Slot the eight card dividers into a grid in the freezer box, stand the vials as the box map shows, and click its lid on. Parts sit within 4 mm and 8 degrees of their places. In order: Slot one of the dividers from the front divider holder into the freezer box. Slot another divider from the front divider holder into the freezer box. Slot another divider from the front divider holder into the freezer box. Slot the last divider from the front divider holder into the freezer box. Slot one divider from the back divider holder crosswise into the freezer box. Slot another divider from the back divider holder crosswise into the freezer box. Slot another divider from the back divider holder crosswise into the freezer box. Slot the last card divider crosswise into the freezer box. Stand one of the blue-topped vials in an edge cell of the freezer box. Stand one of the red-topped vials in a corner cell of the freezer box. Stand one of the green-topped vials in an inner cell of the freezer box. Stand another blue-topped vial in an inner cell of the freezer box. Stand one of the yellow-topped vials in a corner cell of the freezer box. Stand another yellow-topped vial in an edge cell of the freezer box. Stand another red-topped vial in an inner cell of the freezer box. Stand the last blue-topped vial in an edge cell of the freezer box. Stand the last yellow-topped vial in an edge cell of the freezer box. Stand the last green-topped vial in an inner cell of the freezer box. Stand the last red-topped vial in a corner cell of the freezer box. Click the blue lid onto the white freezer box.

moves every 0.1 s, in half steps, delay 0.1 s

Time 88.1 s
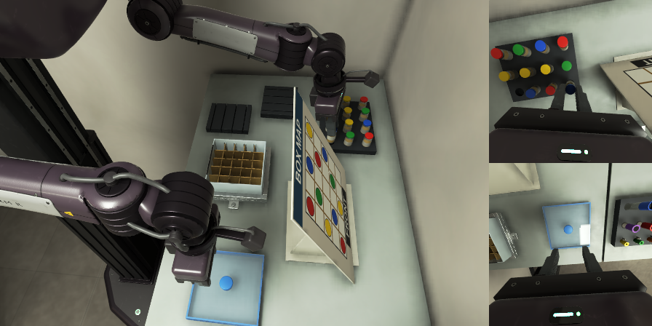C553 R479644300500600500489500401046e389580312 L549659392519598493465500406020e452589413

L457444520500498500500
L425472533500496500500
L404490529500494500500
L398498510500494500500
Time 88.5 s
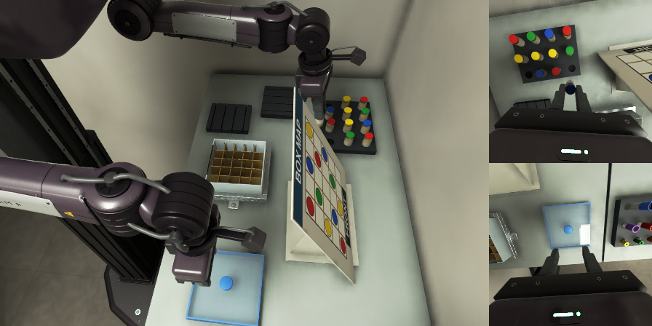C553 R479644300500600500489500401046e389580312 L538649397519598494467501406020e441590416

L402502481500492500500
L410502454500488500500
L420502436500488500500
L426502426500488502500
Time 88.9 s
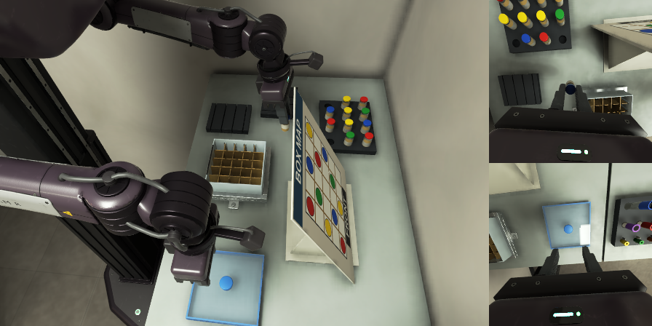C553 R479644300500600500489500401046e389580312 L517650391520598495474501403020e423588424

L428502424498490502500
L428500424498490500500
L428500422500490500500
L428500424500492500500
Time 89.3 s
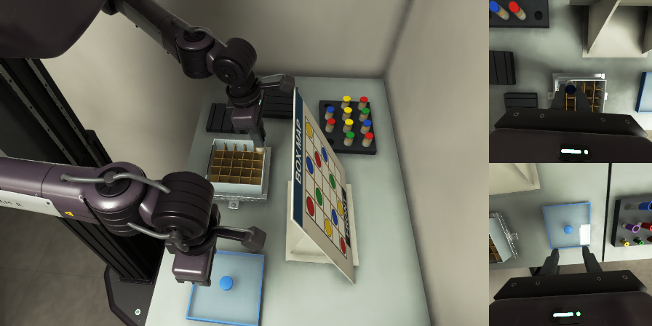C553 R479644300500600500489500401046e390580312 L502650374520598497482500402020e425587436

L436502430500492500500
L446502442498494502500
L465500463498496502500
L477498480500498500500
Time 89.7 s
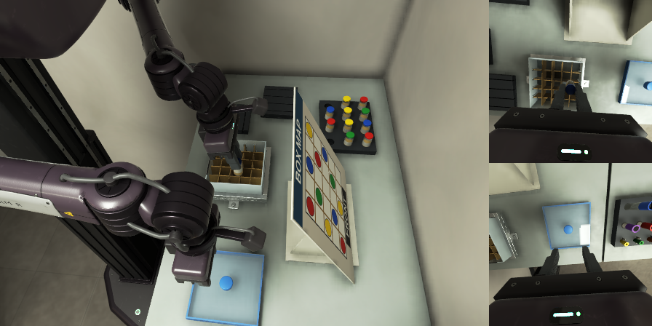C553 R479644300500600500489500401046e390580312 L489650360520598498488500401020e437588438

L488498492
hold
hold
hold
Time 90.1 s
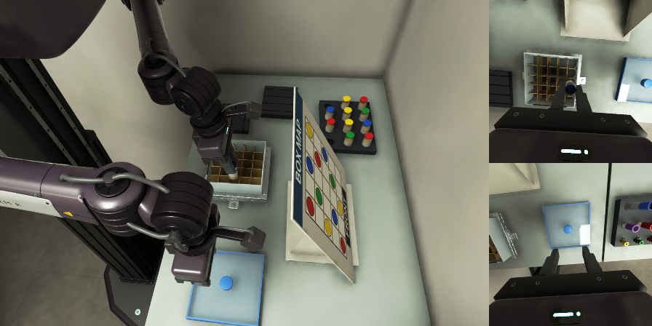C553 R479644300500600500489500401046e389580312 L488650359520598498489501401020e440588438

hold
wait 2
L500506498498500500500
L500514498
L498518498
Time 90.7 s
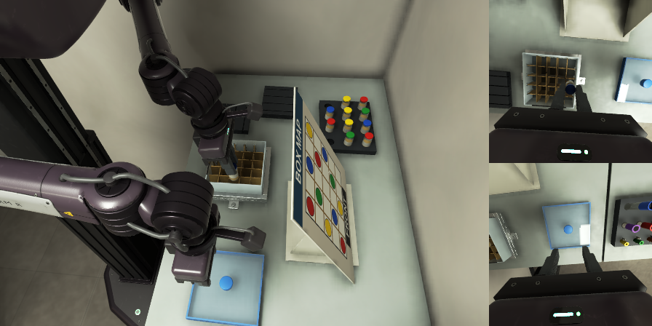C553 R479644300500600500489500401046e389580312 L488651358520598498489500401020e439588437

L498520500
L498524500
L498526500e475502481
L500528502e477502480
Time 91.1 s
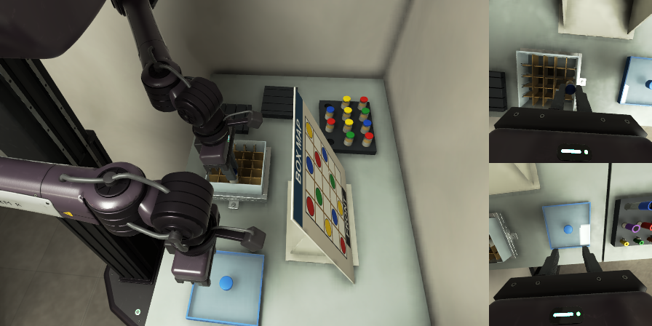C553 R479644300500600500489500401046e389580312 L488657358520598498489500401020e435589435

L498526500
L498516500
L498504500
hold
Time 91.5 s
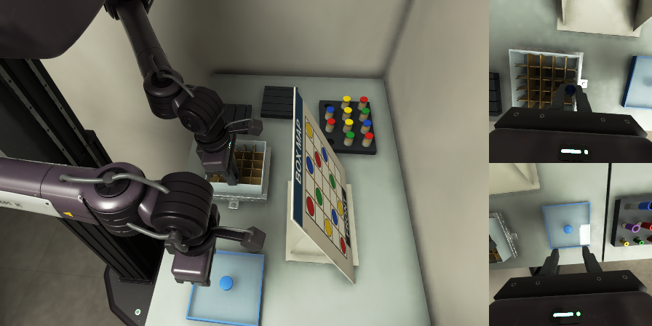C553 R479644300500600500489500401046e389580312 L488661358520598498489500401020e432589432

hold
L498500502500500500510
L498500502500500500507
hold
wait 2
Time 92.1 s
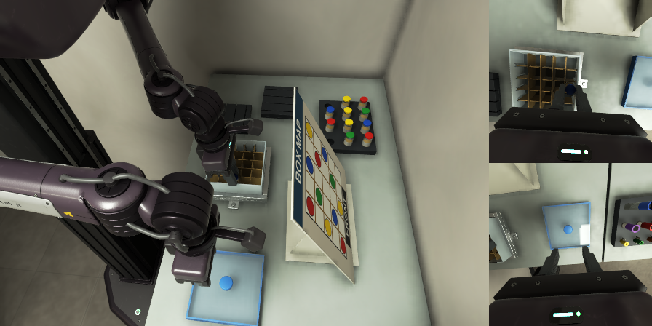C553 R479644300500600500489500401046e390580312 L488661358519598497489500401021e431589432

hold
L500488500
L501466504
L513456522
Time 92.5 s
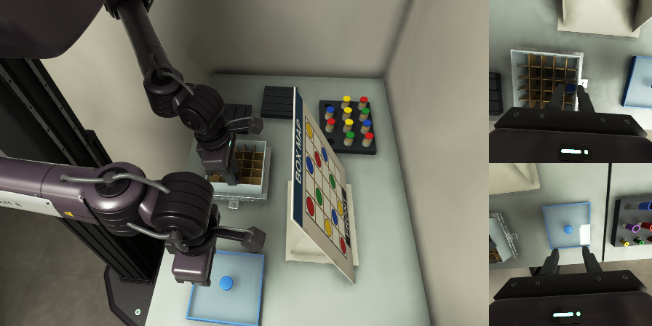C553 R479644300500600500489500401046e390580312 L488659358520598497489500401027e432589432

L530466553
L545482574
L553492585
L560498587500500500506
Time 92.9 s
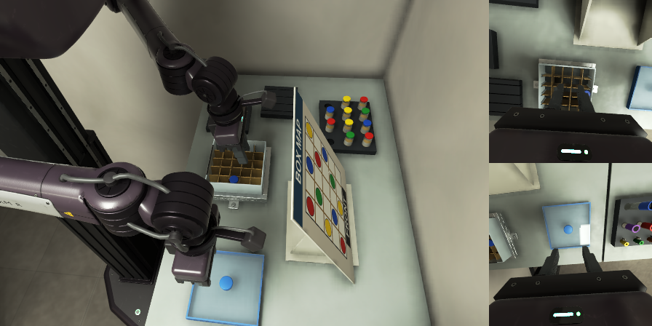C553 R479644300500600500489500401046e389580312 L496653370519598497489500401027e429587437

L566500584
L572500578
L581500572
L589500562
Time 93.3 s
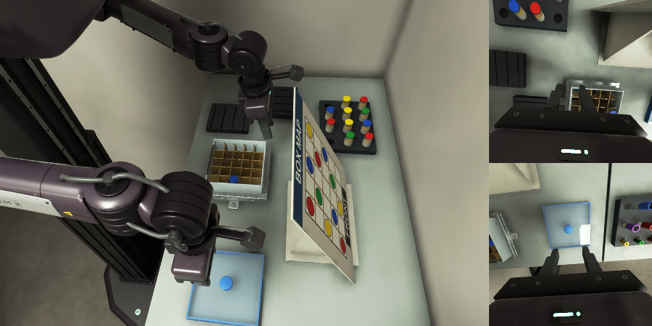C553 R479644300500600500489500401046e390580312 L511653388519598497488499401033e420587430

L595498551
L599498540
L601498533
L598504528
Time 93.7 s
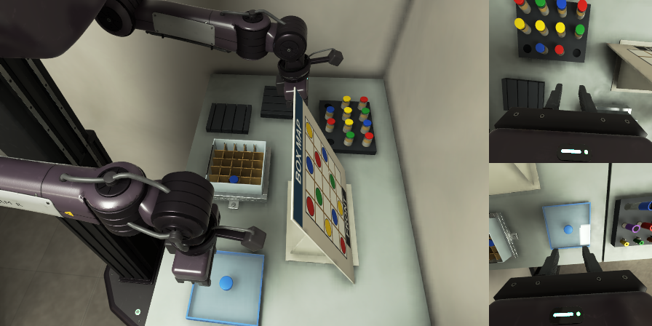C553 R479644300500600500489500401046e390580312 L533653399519598497489499401033e432590420

L589516523
L565526516
L531532510
L507526505
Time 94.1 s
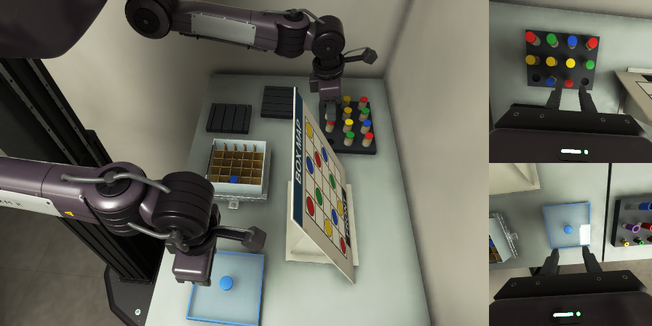C553 R479644300500600500489500401046e389580312 L550658403519598497489499401033e450590416

L498512500
hold
hold
hold
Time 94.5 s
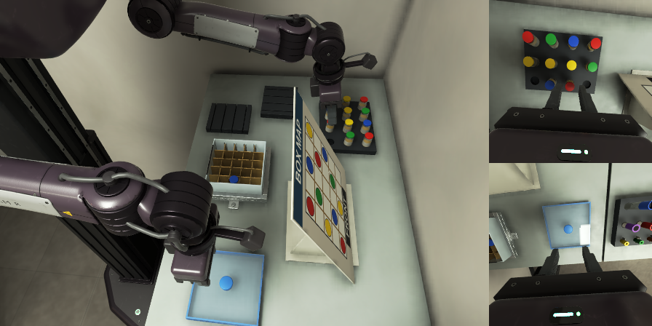C553 R478644300500600500489500401046e389580312 L550661403519598497489500401033e451589416

hold
hold
hold
L498508500
L498520502
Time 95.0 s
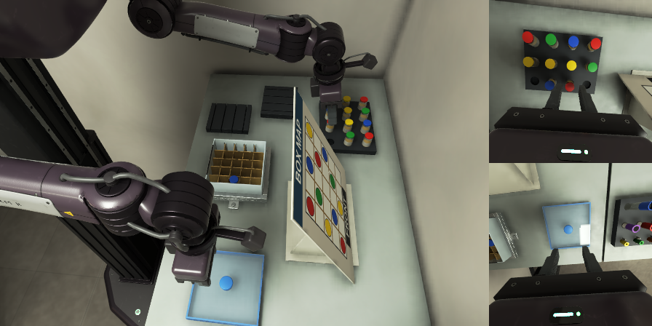C553 R479644300500600500489500401046e389580312 L550661403519598497489500401033e451589416

L498522502
L498518500502500498500
L498508500
hold
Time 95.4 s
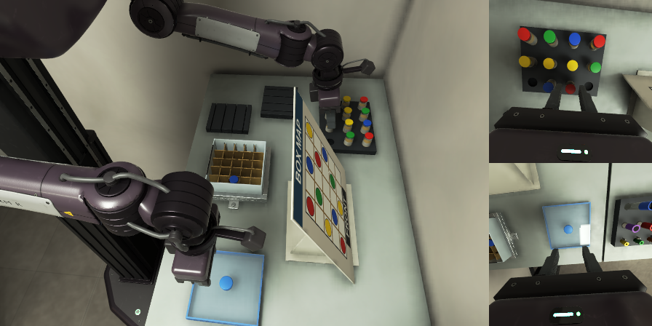C553 R479644300500600500489500401046e389580312 L551665403520598498489500401033e452589416

L498498500
L498500500500500500483
hold
L500498500
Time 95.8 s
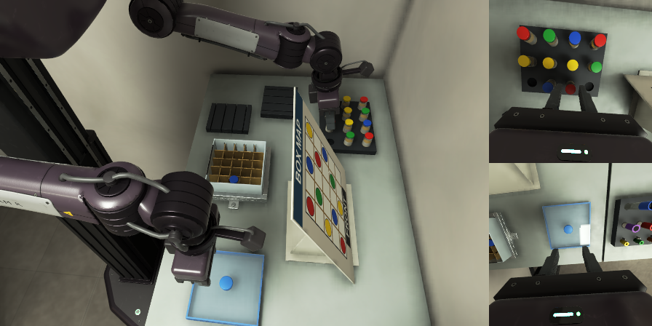C553 R479644300500600500489500401046e389580312 L550666403520598498489500401033e452589416

hold
L498498500
hold
hold
L498498500500500500495
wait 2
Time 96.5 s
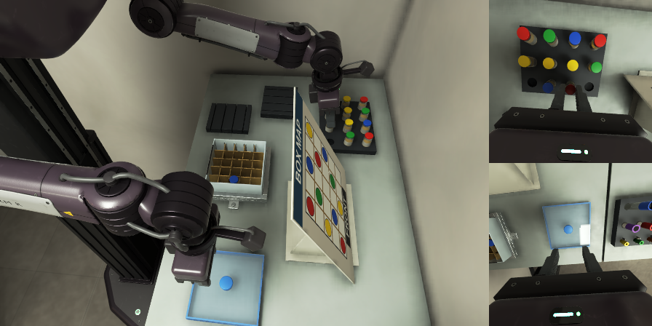C553 R479644300500600500489500401046e389580312 L550666403520598498489500401020e452589416

L498480500
L498458500
L496440501
L489430498
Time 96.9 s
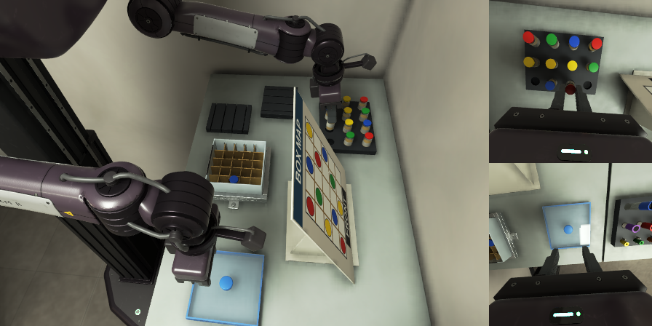C553 R479644300500600500489500401046e389580312 L550660403520598498489500401020e451589416

L459444491
L424468482
L407488475
L400498475
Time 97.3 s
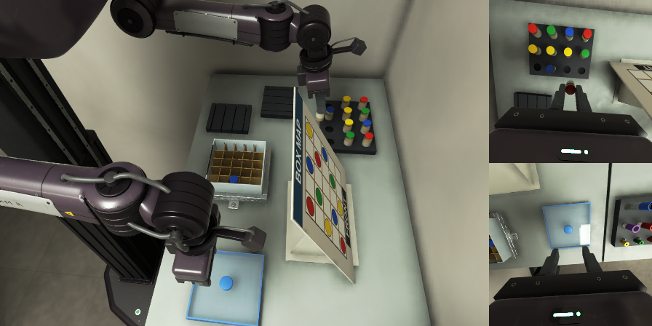C553 R479644300500600500489500401046e389580312 L539649401520598498489501401020e442590418

L400502475
L400502475
L401502477
L401502477
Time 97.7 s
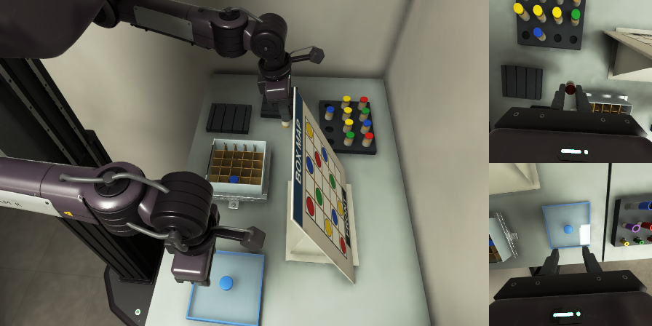C553 R479644300500600500489500401046e389580312 L517650395520598498489501401020e424588426

L400500475
L402500474
L402502474
L407502475
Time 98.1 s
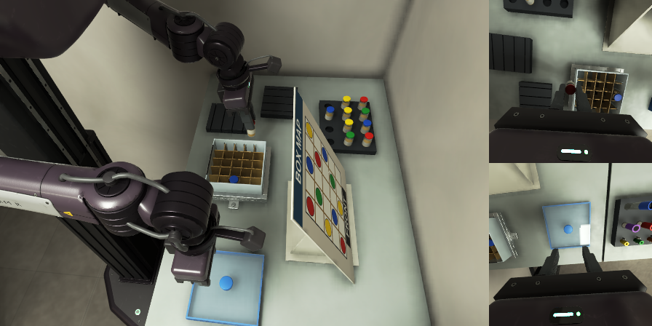C553 R479644300500600500489500401046e390580312 L496650389520598498489501401020e414583440

L418500479
L437500483
L459500491
L478500495
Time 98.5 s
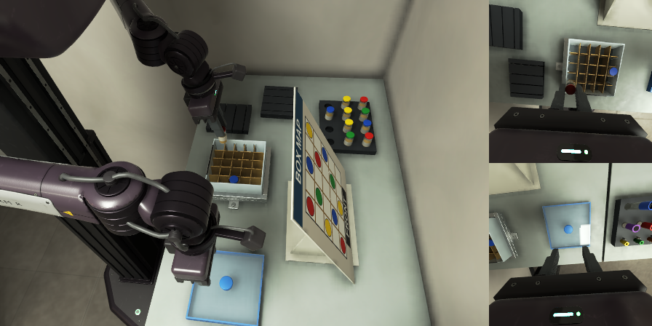C553 R479644300500600500489500401046e390580312 L480650385520598498489500401020e416578453

L491500498
hold
hold
hold
hold
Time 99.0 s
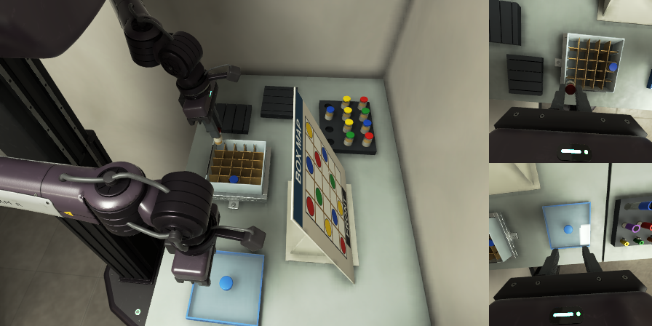C553 R479644300500600500489500401046e390580312 L478650385520598498489500401020e417577455

hold
hold
hold
hold
L500498498
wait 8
L500508498498498500500
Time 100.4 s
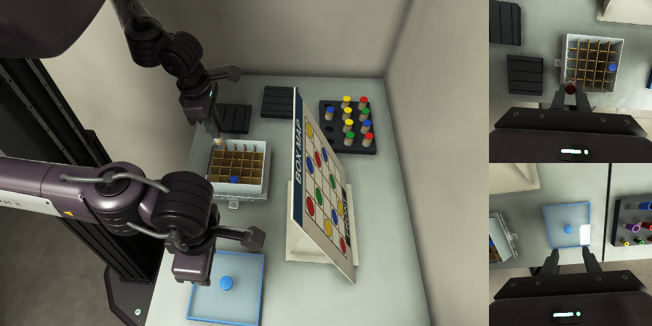C553 R479644300500600500489500401046e390580312 L478650385520598498489500401020e417578455

L500516498
L498518498
L496520501
L498524500
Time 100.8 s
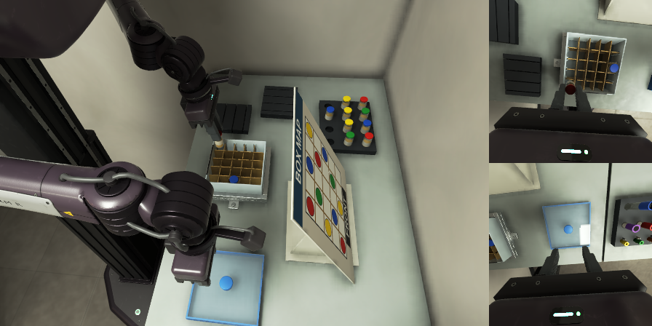C553 R479644300500600500489500401046e390580312 L478653384520598498490500401020e414578452

L498526500
L498528500
L498526500
L498516500
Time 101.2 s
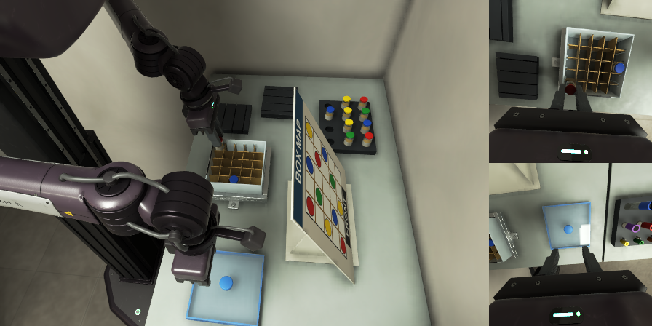C553 R479644300500600500489500401046e390580312 L478659384520598498490500401020e412578449

hold
L500500500
hold
L500500500500500500510
L500500500500500500506
hold
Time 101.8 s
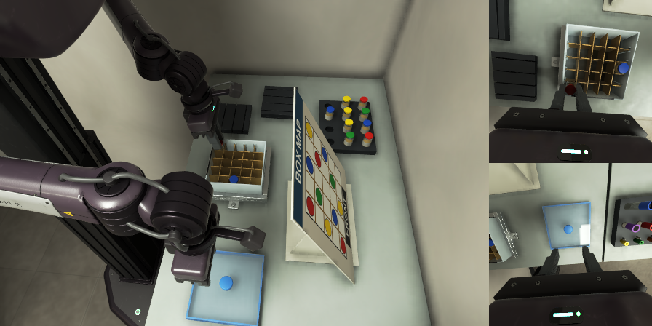C553 R479644300500600500489500401046e390580312 L478661384520598498489500401020e412579448

hold
hold
hold
L500498502
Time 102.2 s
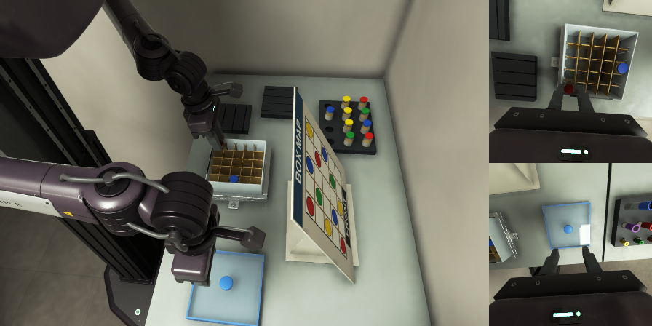C553 R479644300500600500489500401046e390580312 L478661384520598498489500401026e412579448

L509482504500504500500
L522466505500508500500
L554474513500516500500
L584490520500526500500
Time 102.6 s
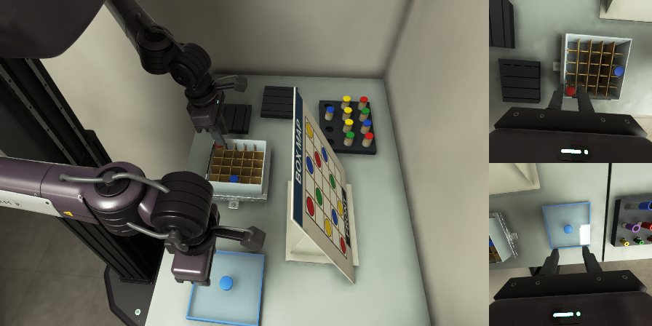C553 R479644300500600500489500401046e390580312 L482657385519598497485500401026e412578449

L596496526500530500500
L598498528500532500507
L599500523500532498500
L600500519500532498500
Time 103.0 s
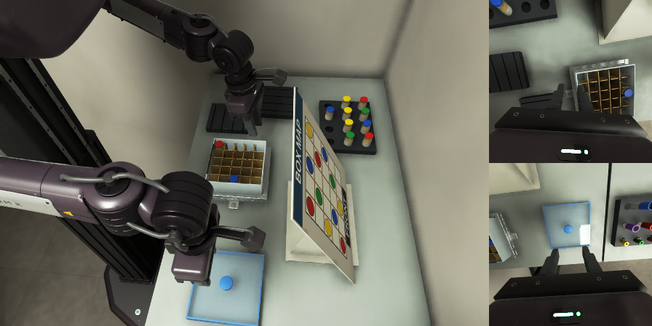C553 R479644300500600500489500401046e390580312 L504656391518598493463500407026e413584435

L603498514500532500500
L602498508500532500500
L603498504500532500500
L602498500500532498500
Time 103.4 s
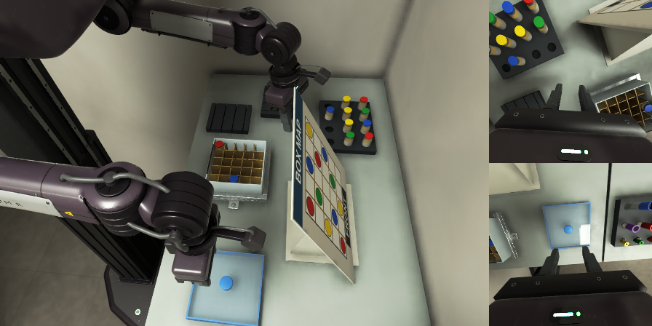C553 R479644300500600500489500401046e389580312 L527656394516598488441500419033e429590421

L602496496500530498500
L601498492500530500500
L596500491500530500500
L587504493500528498500
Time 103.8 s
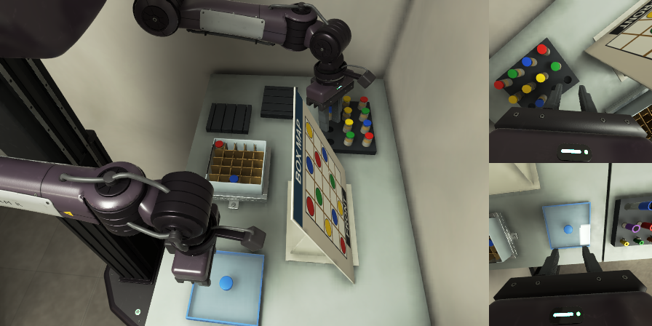C553 R479644300500600500489500401046e389580312 L550657392512598484424499436033e454589417

L557516498500518498500
L524526499
L504518501
hold
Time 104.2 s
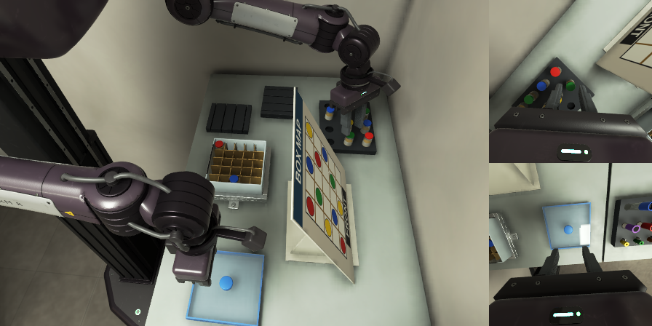C553 R479644300500600500489500401046e389580312 L561661391510598483417499445033e470584417

hold
hold
hold
L498500500
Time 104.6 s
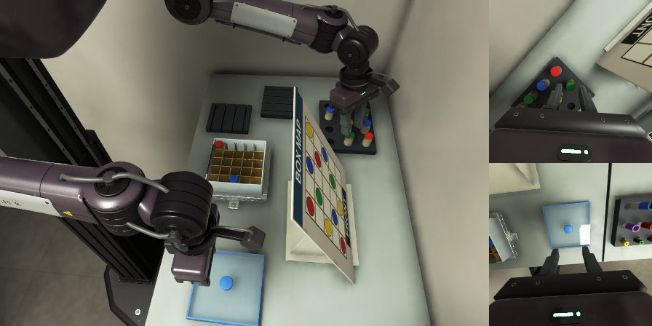C553 R479644300500600500489500401046e389580312 L561661391511598483417500444033e471584417

hold
hold
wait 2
L498510498500502500500
L497520497
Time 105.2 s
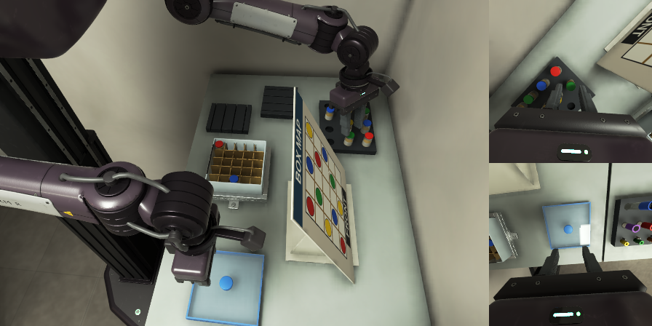C553 R479644300500600500489500401046e389580312 L561661391511598483417500444033e471584417

L498522498502502500500
L498518500
hold
hold
